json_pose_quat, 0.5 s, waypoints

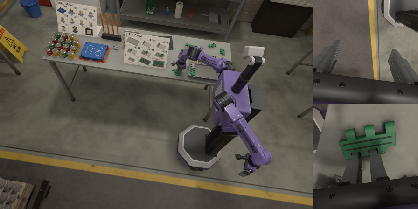R 389 -482 16, 0 0 -100, 63 -78 0, 20. L -7 473 355, 0 0 -100, -29 -96 0, 94. Base. Camera 552 822 1525, 1 -51 -86, -99 -13 7
{"right": {"position": [0.389, -0.482, 0.016], "rotation": [0.000, 0.943, 0.334, -0.002], "gripper": 0.020}, "left": {"position": [-0.007, 0.473, 0.355], "rotation": [0.000, -0.989, 0.149, 0.000], "gripper": 0.094}, "base": [0.000, 0.000, 0.000]}

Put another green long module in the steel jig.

{"right": {"position": [0.389, -0.482, 0.050], "rotation": [0.001, 0.943, 0.334, 0.003], "gripper": 0.000}, "left": {"position": [-0.008, 0.473, 0.356], "rotation": [-0.002, -0.989, 0.150, 0.001]}, "base": [0.000, 0.000, -0.001]}
